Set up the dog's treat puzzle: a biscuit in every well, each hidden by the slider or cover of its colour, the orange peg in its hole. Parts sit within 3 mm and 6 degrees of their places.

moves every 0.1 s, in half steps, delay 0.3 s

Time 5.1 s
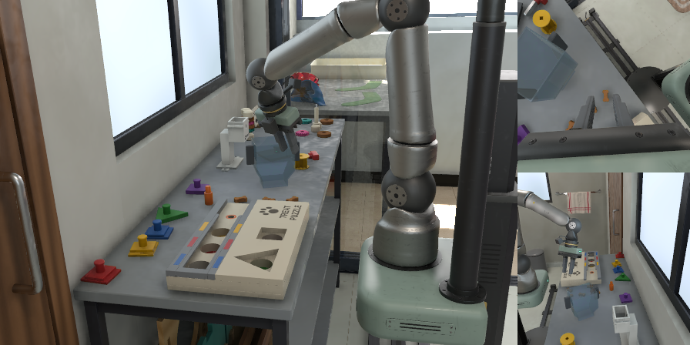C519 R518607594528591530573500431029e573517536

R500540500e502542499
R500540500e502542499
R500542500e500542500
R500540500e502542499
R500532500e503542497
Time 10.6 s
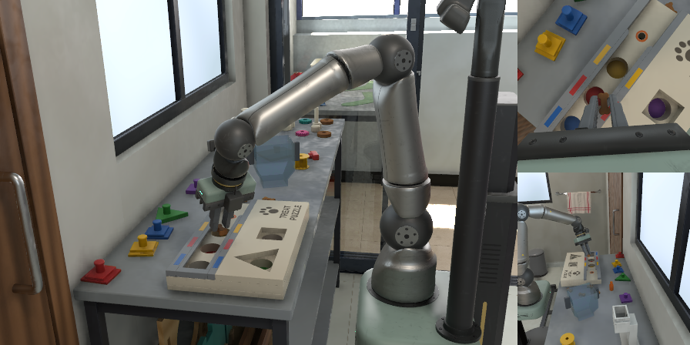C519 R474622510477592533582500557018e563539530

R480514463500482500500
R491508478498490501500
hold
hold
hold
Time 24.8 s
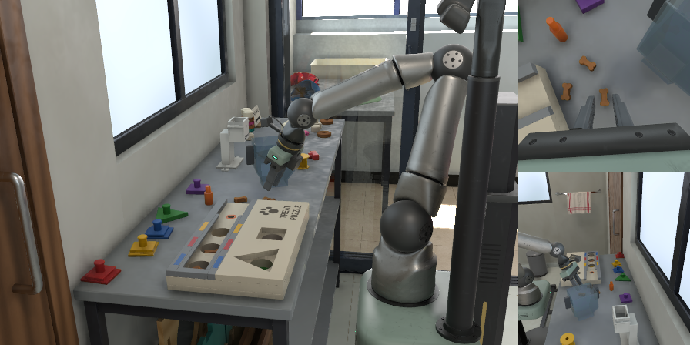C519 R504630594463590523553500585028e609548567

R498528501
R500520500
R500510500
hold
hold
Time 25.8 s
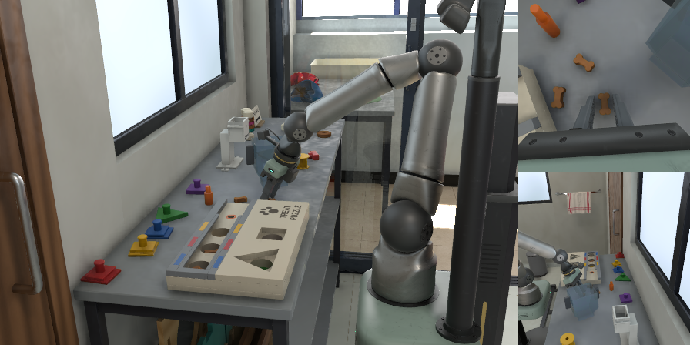C519 R501639595463590523553500585019e602545565

R500500500500500500497
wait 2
R500474500e518508507
R498448494500498500500e531514513
R490434476500494500500e529514512
R477432451500488500500e515508509
R468448429500482500500e499502507
R461470412500478500500e483496505
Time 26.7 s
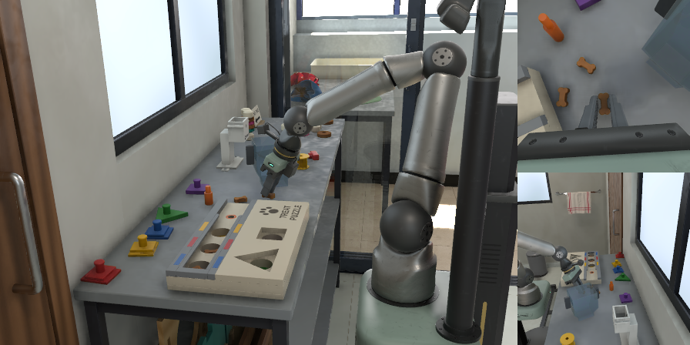C519 R501631594463590523552500585018e607548567

R458486405500476500500e470492502
R458494405500474500500e462488498
R458500405500474500500e456488495
R457500403498476501500e453488492
R457502403498476501500e451486486
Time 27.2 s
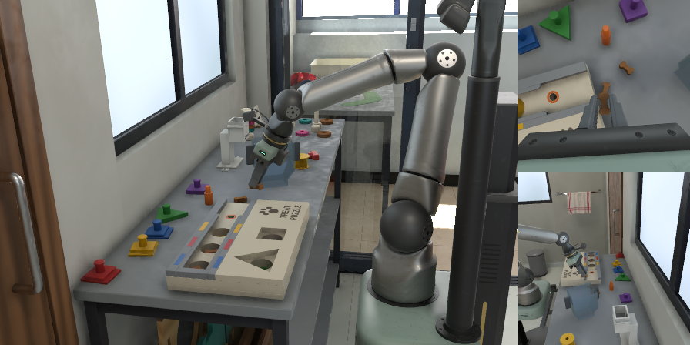C519 R491621573459590516535500594018e602546567

R460504404500474500500e448484479
R460508406500474500500e447484472
R463510412500478500500e447486468
R471512432498484501500
R481514454498488501500
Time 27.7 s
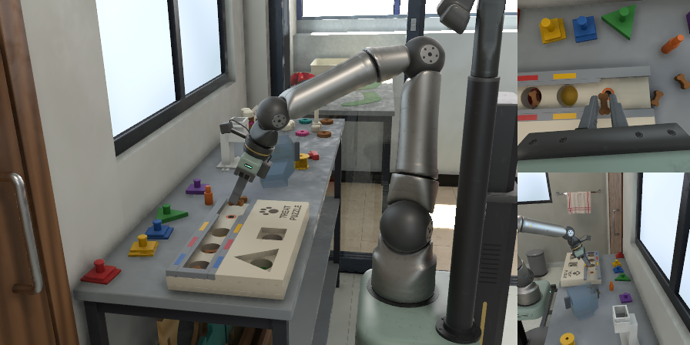C519 R479622543457590505510499600018e588542562

R491510478
R497502493500498500500
hold
hold
R501516502
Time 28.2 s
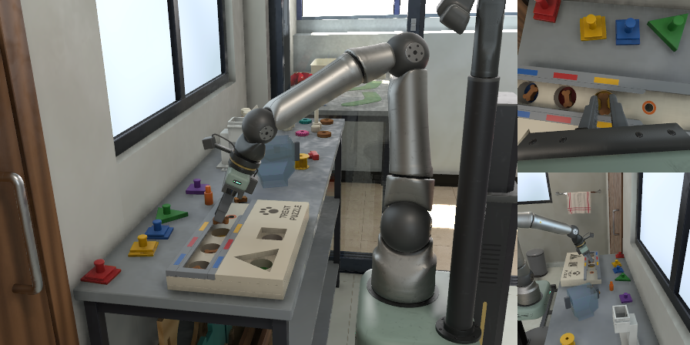C519 R474625532456590500501500600018e581540556

R499532503
R500532500
R500524500
R501522502
R500518500
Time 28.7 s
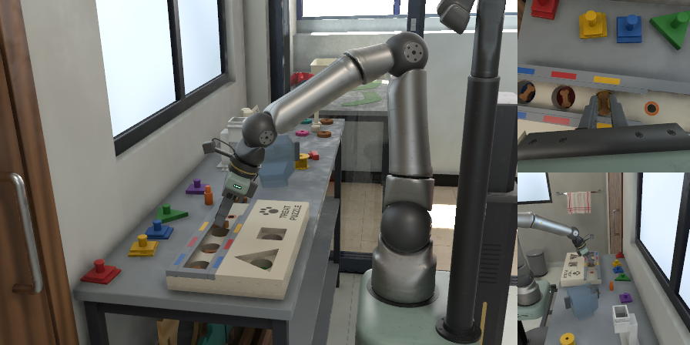C519 R474629533457590500500500600018e579540554

R500510500
hold
hold
hold
R500500500500498500504
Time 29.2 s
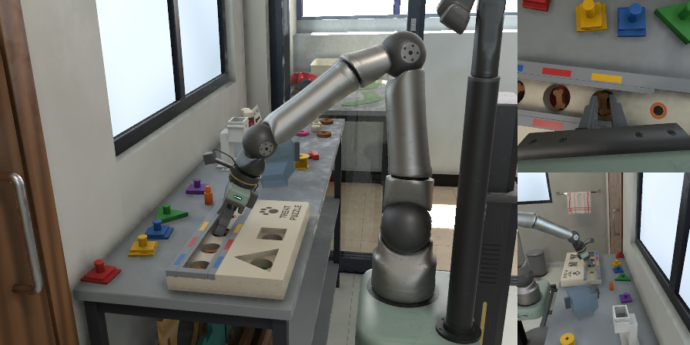C519 R474633533456590500500500600018e578539551

hold
hold
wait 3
R501478502
R502456510
R506456541500494496500e522514558
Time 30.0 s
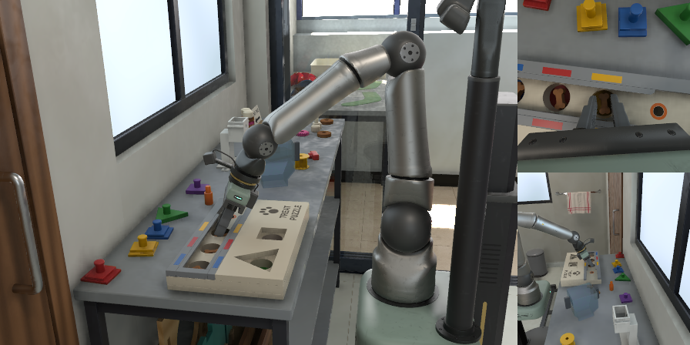C519 R474633533456590500499500600022e578539551

R511470571499490492500e520522574
R514486590501488491500e518526575
R514496594502486490506
R514500596502486488500
R514500596502486488500
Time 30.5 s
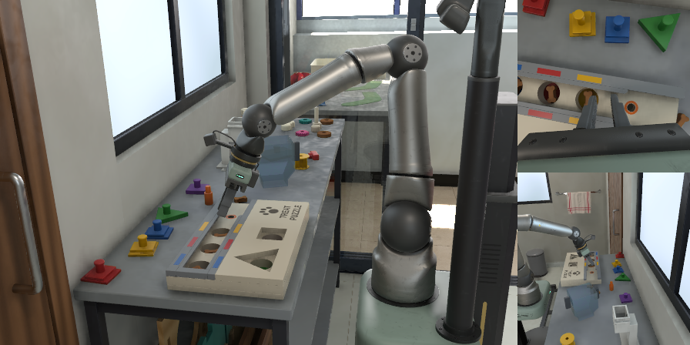C519 R476624546461592497493500600022e583544567

R514502596502486490500e510532559
R514502596502486490500
R514504596502488490500
R514508596502488490500
R516514593502488490500
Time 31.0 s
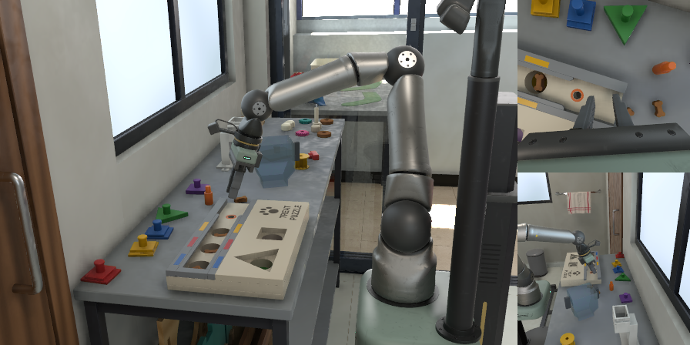C519 R480625575472596493478500598028e586552583

R514518585503488492500
R509520563504490494500e494526533
R506520541502494495500
R501514519
R500504506
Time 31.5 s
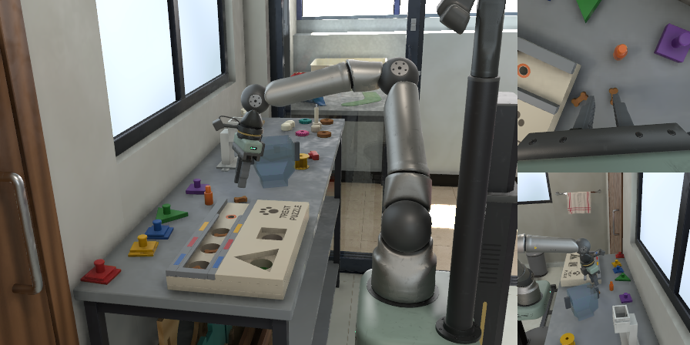C519 R484629596479597493468500595028e586560594

hold
hold
R490520496502498499500
R482540493
R487542495
R497532497501500502500
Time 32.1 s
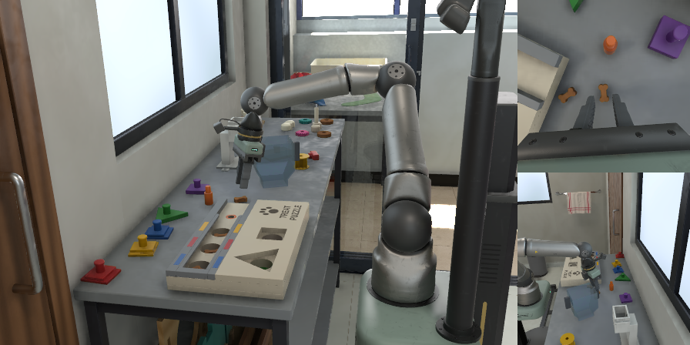C519 R483632598481598493467500594028e584562596

R499518498
hold
hold
R500500500500500500488
hold
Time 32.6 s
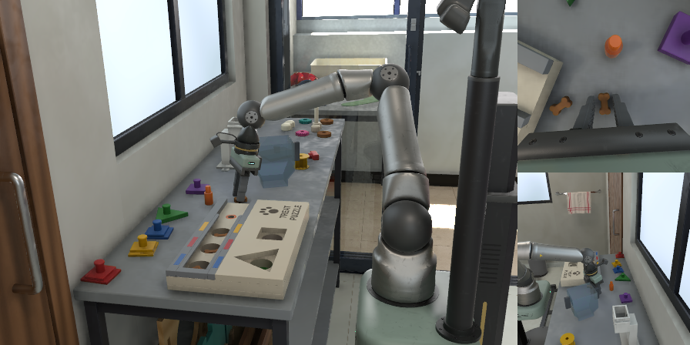C519 R482639597480598493466499594028e582563598

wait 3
R500500500500500500497
hold
hold
R500474500
R502446495
R505430472
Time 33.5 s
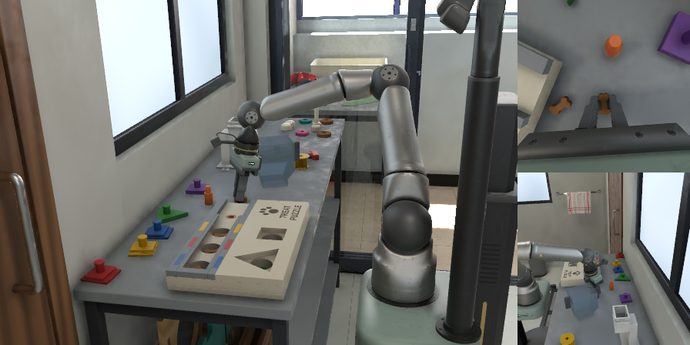C519 R482639597480598493466500594018e582563598

R507428445500498500500
R512444421
R514470405499498498500e513474464
R515488396499496498500e509480470
R515496396
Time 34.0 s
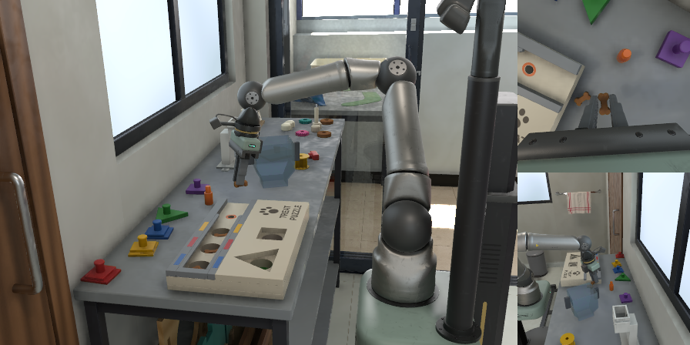C519 R483623587480598494466499594018e585556589

R516498393498498501500
R517500395498496501500
R517500395e495484474
R515500396e492484475
R514500394500496500500e488484471
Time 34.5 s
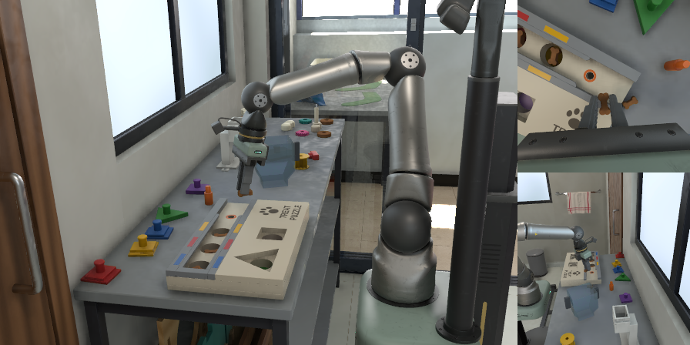C519 R488621558480598493463499593018e587550579

R516500393e486484467
R517500395497496499500
R515500396
R515502396
R517504395500496500500e477484455
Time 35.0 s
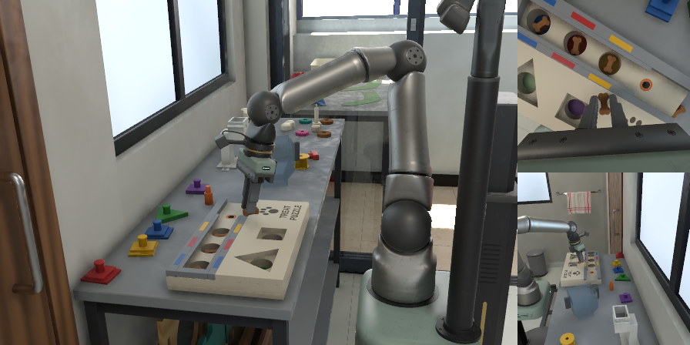C519 R492621529481598492460499592018e583545570

R516506398e474484454
R513510403498496501500e477484447
R511514424e484488452
R509514449e490494465
R504508474
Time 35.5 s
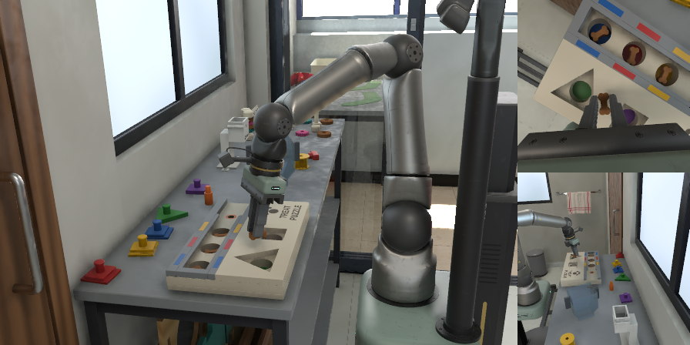C519 R496623498481598492458500591018e577540556

hold
hold
R500500500
hold
R500510500
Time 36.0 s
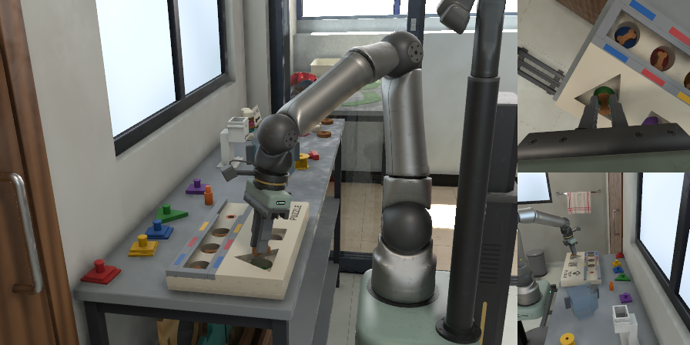C519 R497624493481598491458500591018e576539552

R500524500
R500530500
R498528501
R501524502
R500518500
R500512500
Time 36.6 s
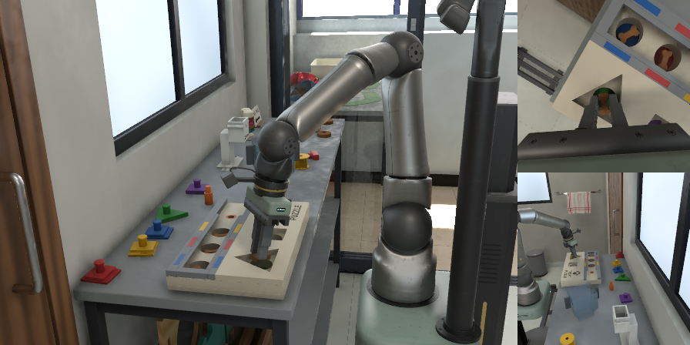C519 R497629493481598491458500591018e575539548

hold
hold
hold
R500500500500500500503
hold
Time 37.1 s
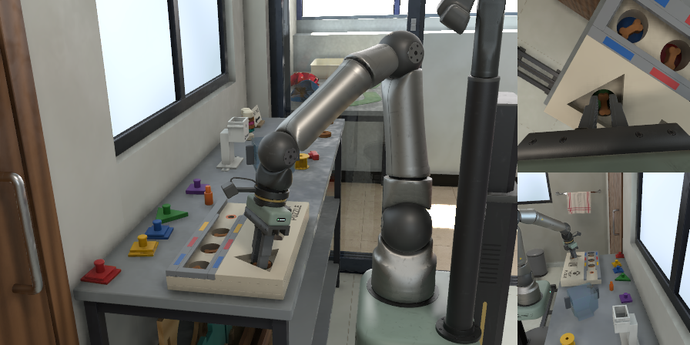C519 R497633493481598491458500591018e575538547

hold
hold
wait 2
R499474503
R499448513500504500500
R495442545499518498500e515510552
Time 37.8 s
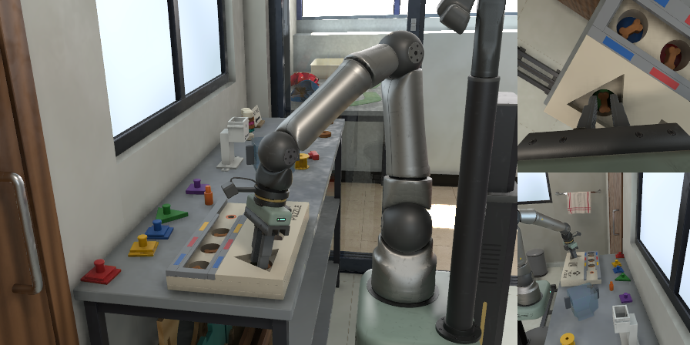C519 R497633493481598491458500591021e575538547

R492452575499528498500e521512556
R491470591500534500500e529512548
R492486594502538499503e530510535
R490496595502538499500e530508524
R491500597500536500500e529506518
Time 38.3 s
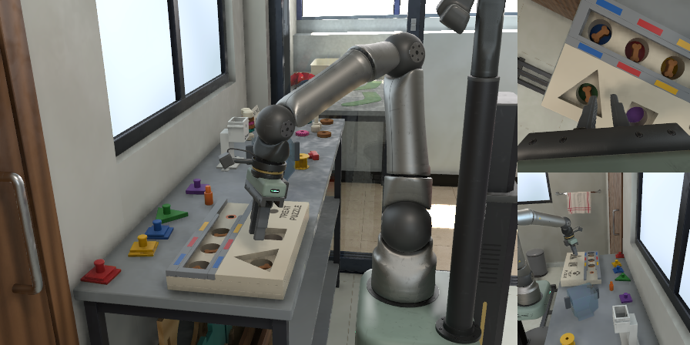C519 R496621508480598494475501597021e581541560

R491502597500536500500e527506512
R491500597502538499500e524504505
R491500597502538499500e520502500
R491500597501538502500e516498496
R491500597501536502500e511496489
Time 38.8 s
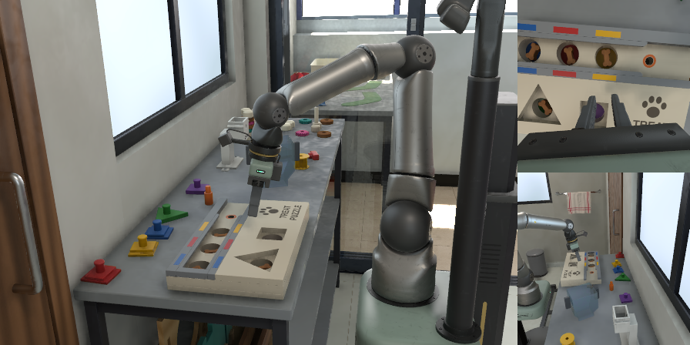C519 R493620535480598502511501599024e588543564

R491500597502536499500e502496484
R491502597502538499500e494494481
R493506596500538500500e488492477
R492520594500536500500e477488471
R492534584502532499500e464488467
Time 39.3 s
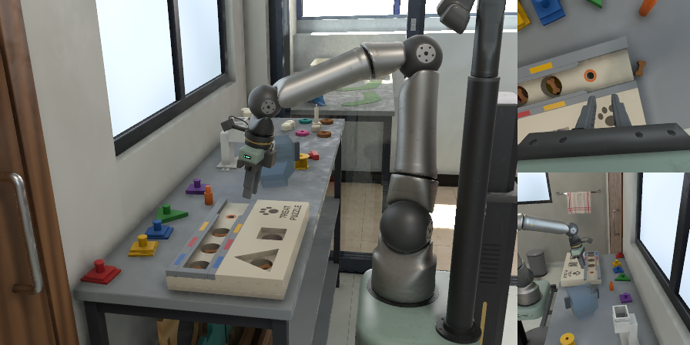C519 R491620561482598509545500589024e590542561

R495540554503520501500
R497540525501510502500
R499528509
hold
hold
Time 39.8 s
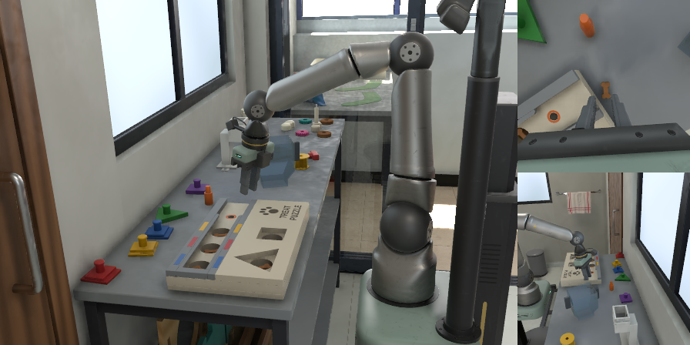C519 R490629580484598513565501576024e582540555

hold
R493512505
R489524509500502500500
R490532507
R495532504
R497528503
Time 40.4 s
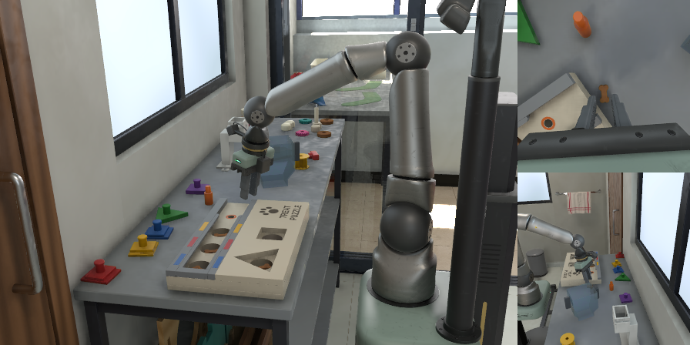C519 R489632581484598513565501576024e578539553

R500520500
R500510500
hold
hold
R500500500499500498491
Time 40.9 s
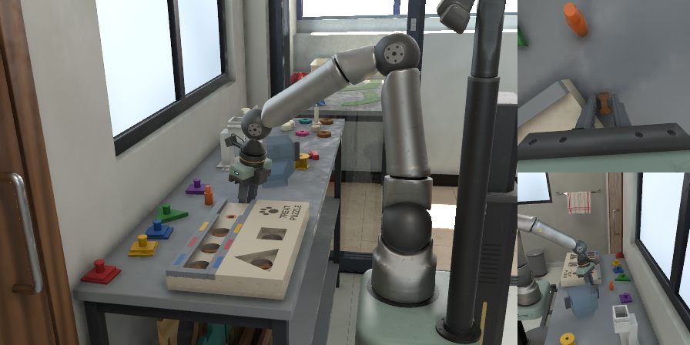C519 R488639582484598513566500576024e576540556

hold
hold
hold
hold
hold
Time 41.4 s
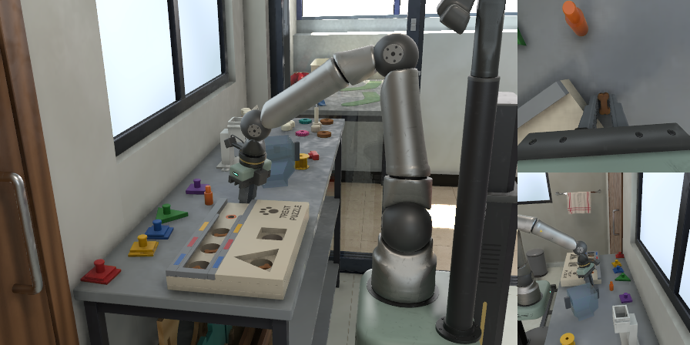C519 R488639582485598513566500575018e575541557

R500474500
R501448497
R505432485502494499500e534496488
R506424474500490500500
R513430453500482500500
R518446425500472500500
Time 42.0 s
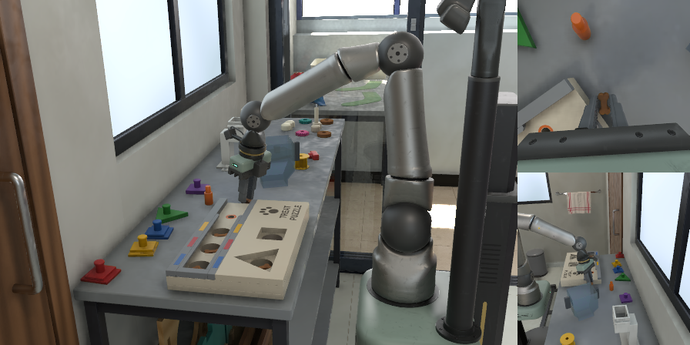C519 R488630580485598513564500577018e579540554

R523468410500466500500
R525486405500466500500e536516539
R524496403500464500500e524514536
R524500403498464501500e514512529
R524504403497464499500e505508522
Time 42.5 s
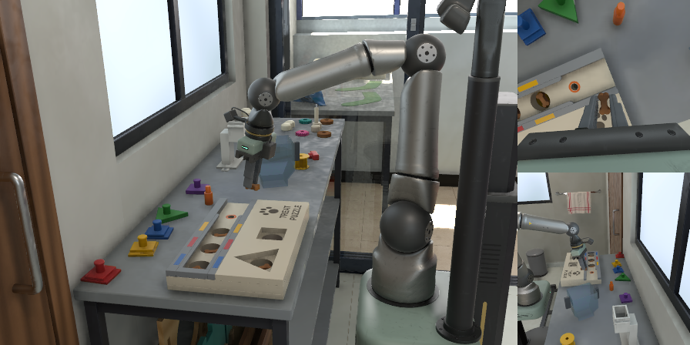C519 R493617561481598510543500590018e592543562

R524508403499464498500e497506519
R526516407500466500500e490504513
R525524409500466500500e485500506
R519528427497472499500e482498499
R512530451497482499500e485498495
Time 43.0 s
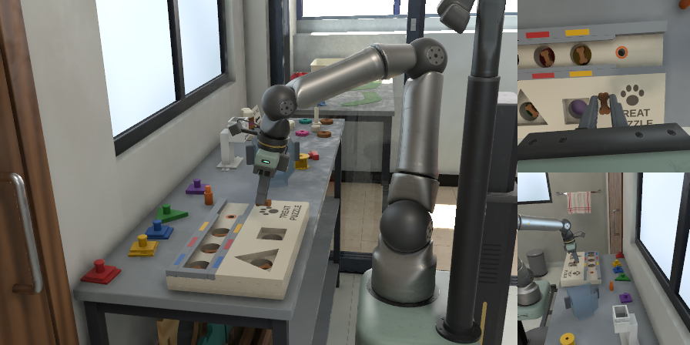C519 R500619534479598503511499599018e594545567

R506520474498490501500
R502508490
hold
hold
R498516501
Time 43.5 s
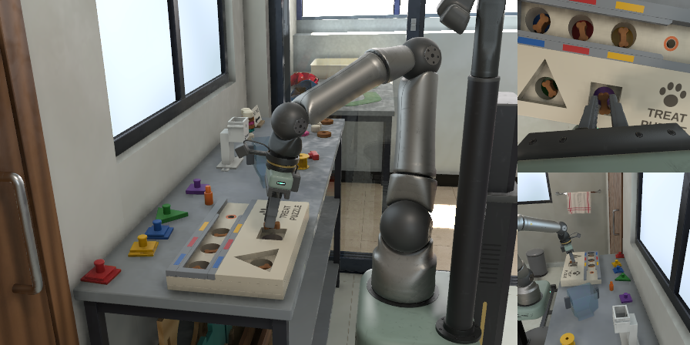C519 R503625522479598499495500600018e591544567

R498530501
R500530500
R501524502
R501520502
R500516500
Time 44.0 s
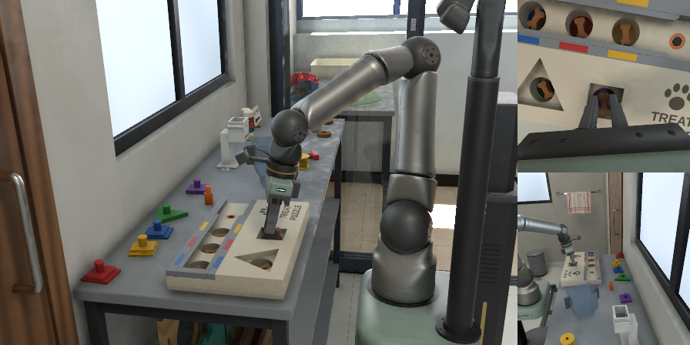C519 R503630522479598499495500600018e590543565

R500510500
hold
hold
hold
R500498500501500497504
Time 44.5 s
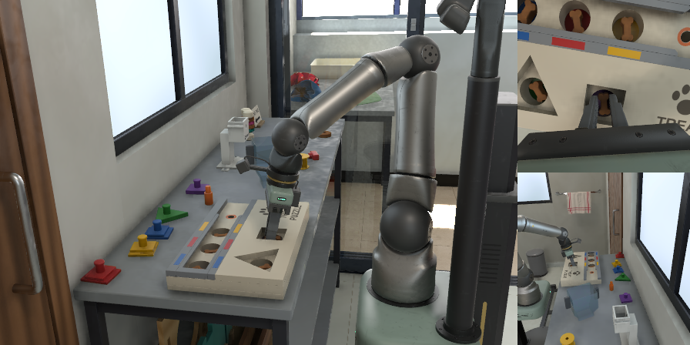C519 R503633522479598499495500600018e589543563

hold
R499500498500500500500
hold
hold
hold
hold
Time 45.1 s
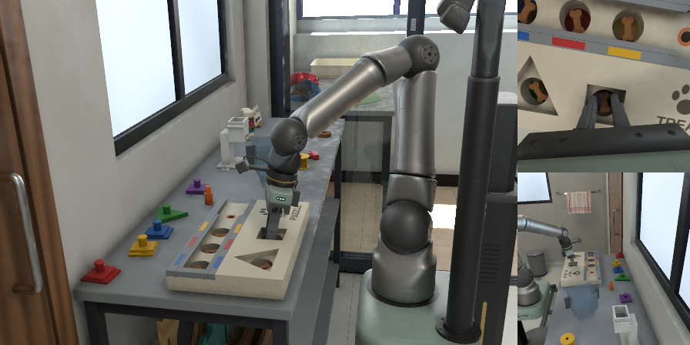C519 R503633522480598499495500600022e589543563

hold
R495478504
R488456512501502502500e507506517
R465454530500506504500e499502507
R438464548500510504500e486494488
R425478558500512506500e474490474
R420488562501512508512
R418494563499512509500
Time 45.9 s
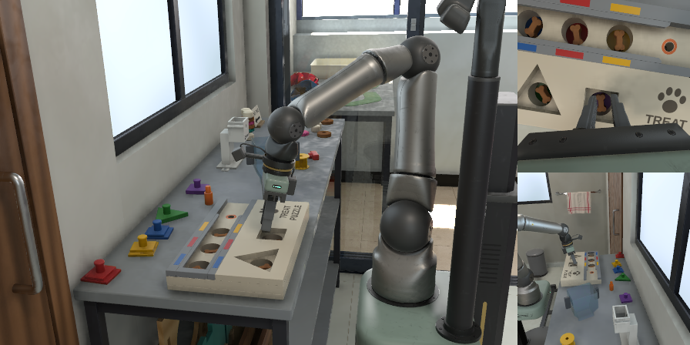C519 R497625527478597499498500600022e588543564

R422500561501510508500
R440500547500508506500e462490457
R459500532500506506500e472494470
R468502527502506504500
R469502524502506504500
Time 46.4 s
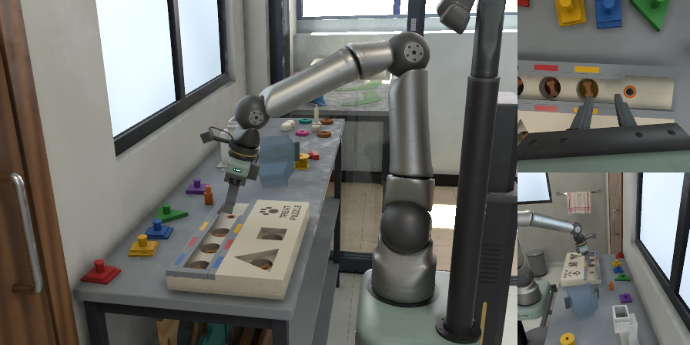C519 R476622544472596502509500600034e578539552

R468498522502504504500
R465496530500504504500e474504511
R457498531500506506500e472512557
R455502538502508504500
R451502538502508506500
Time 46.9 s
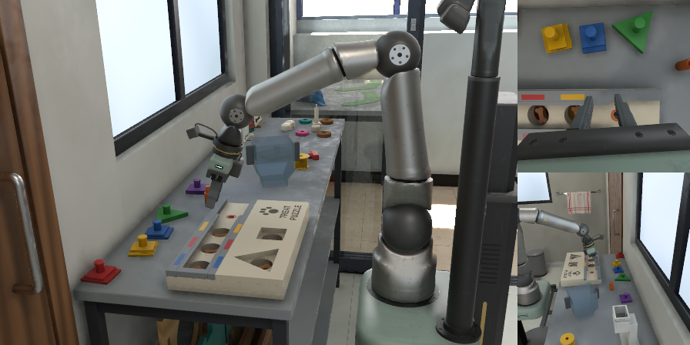C519 R467622551469595504513500599034e571538545

R439504550500508506500
R425506560501510508500
R422514563503512507500
R432518555503510507500
R450520541502508506500
